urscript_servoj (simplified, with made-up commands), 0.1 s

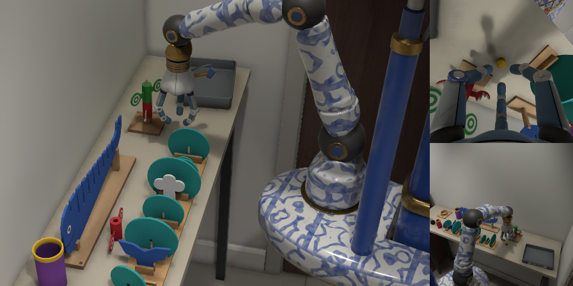R joints -6 16 -4 104 1 60 -108, 488 19 70, 0 0 -100, -33 94 0, 36, tips 0 -26 146, 23 13 147, -23 13 146. Torso joints 468. Base. Camera -233 1362 1135, 33 -73 -60, -90 -44 3
servoj([-0.0981, 0.2841, -0.0628, 1.8064, 0.0201, 1.0510, -1.8805])
rq_move(190)
set_thumb([0.000, -0.026, 0.146])
set_index([0.023, 0.013, 0.147])
set_middle([-0.023, 0.013, 0.146])
set_torso([0.468])
set_base([0.000, 0.000, 0.0000])

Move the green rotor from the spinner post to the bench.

servoj([-0.0939, 0.2439, -0.0588, 1.6997, 0.0149, 1.2009, -1.8779])
